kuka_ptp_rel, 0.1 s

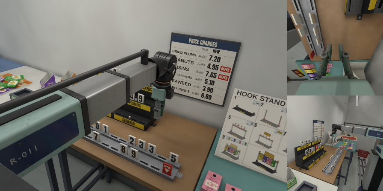R joints 96 92 128 128 0 -92 -96, -26 -712 158, 1 0 -100, -1 -100 0, 20. Torso joints 689. Base. Camera -296 -53 612, 41 -78 -46, -87 -49 5

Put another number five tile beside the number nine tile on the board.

PTP_REL {A1 1.62, A2 -0.77, A3 -5.3, A4 -5.3, A5 0.00, A6 0.76, A7 -1.62}
